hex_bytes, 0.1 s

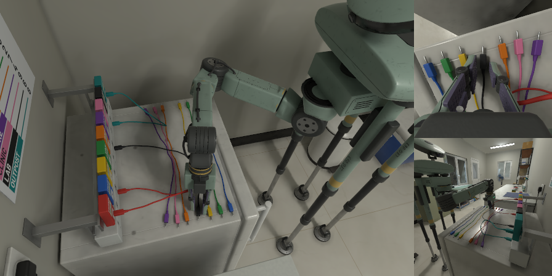R 12 797 374, 0 97 -26, -100 0 2, 22. Base. Camera 821, 4 78 62, 100 -5 0

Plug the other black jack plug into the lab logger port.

800800800800800800FFB800800800
